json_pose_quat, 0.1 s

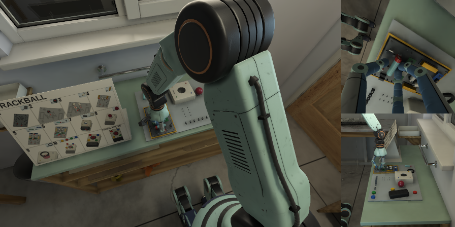R 412 131 37, -1 -1 -100, 100 -1 -1, 16, tips 0 -32 147, 7 4 147, -7 4 147. Base. Head -17 57. Camera 46 189 698, 52 -16 -84, -30 -95 0
{"arm": {"position": [0.412, 0.131, 0.037], "rotation": [0.000, 0.712, 0.702, -0.004], "gripper": 0.016, "thumb": [0.000, -0.032, 0.147], "index": [0.007, 0.004, 0.147], "middle": [-0.007, 0.004, 0.147]}, "base": [0.000, 0.000, 0.000], "head": [-0.301, 0.999]}

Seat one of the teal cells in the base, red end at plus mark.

{"arm": {"position": [0.414, 0.131, 0.043], "gripper": 0.015, "index": [0.007, 0.005, 0.147], "middle": [-0.007, 0.004, 0.146]}}
